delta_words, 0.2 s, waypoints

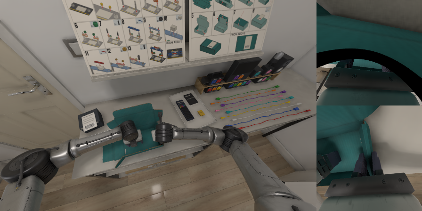R 8 605 228, -9 94 33, 96 0 27, 18. L -139 650 200, 0 100 0, 97 0 26, 67. Base. Head -14 54. Camera 669, 0 81 59, 100 0 0

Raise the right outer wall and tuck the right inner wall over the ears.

R left 5 up 3 near 1 tipleft 1 open 18 L right 2 down 5 tipaway 0 open 2 B500500500
